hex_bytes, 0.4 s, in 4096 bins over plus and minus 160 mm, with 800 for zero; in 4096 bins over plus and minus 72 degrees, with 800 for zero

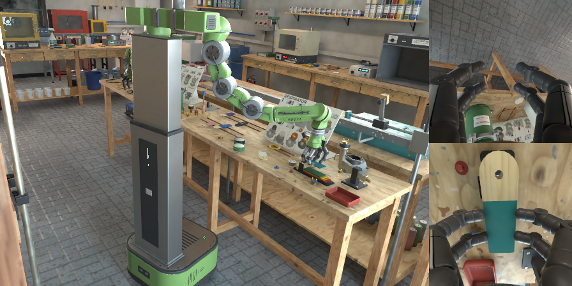R 505 693 1552, 2 100 0, 82 -1 57, 37, tips 18 -27 131, 18 27 130, -18 27 130, -18 -26 130. L -529 554 2314, -17 95 26, -80 -29 53, 44, tips 18 30 146, 18 -30 146, -18 -30 147, -18 30 146. Base. Camera 1574, 2 37 93, 100 -5 0

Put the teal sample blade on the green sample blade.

8137E28D98017FF7F2D1A800800800800800800800800800800800800800800800800800800A63800800800800800800800800800800800800800800800
